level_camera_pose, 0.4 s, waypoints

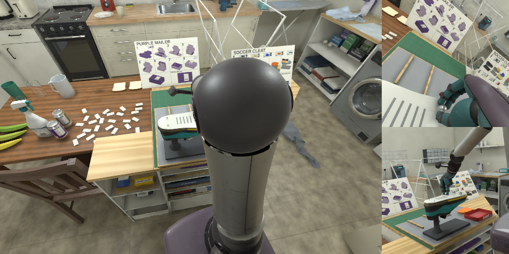R 28 525 544, 0 100 -1, 3 1 100, 9, tips 16 34 125, 24 57 125, 6 59 125, -10 42 56, -22 42 51. Base. Camera 753, 0 76 65, 100 0 0
R507631386500600499503501600009t500500500i500500500m500500500r500500500l500500500 B500500500

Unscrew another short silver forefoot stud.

R507631386500600500452500588000t498513496i499496498m500494497l501500501
